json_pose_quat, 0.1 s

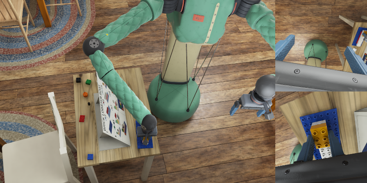R 782 -331 68, 0 0 -100, 10 -99 0, 30. L 835 77 525, 0 0 -100, 0 -100 0, 110. Base. Camera 1369 -427 1467, -55 2 -84, -3 100 5
{"right": {"position": [0.782, -0.331, 0.068], "rotation": [0.002, 0.999, 0.051, 0.001], "gripper": 0.030}, "left": {"position": [0.835, 0.077, 0.525], "rotation": [0.001, -1.000, 0.000, 0.001], "gripper": 0.110}, "base": [0.000, 0.000, 0.000]}

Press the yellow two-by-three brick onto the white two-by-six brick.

{"right": {"position": [0.780, -0.330, 0.058], "rotation": [0.002, 0.999, 0.051, -0.001], "gripper": 0.000}, "left": {"position": [0.836, 0.077, 0.525]}}
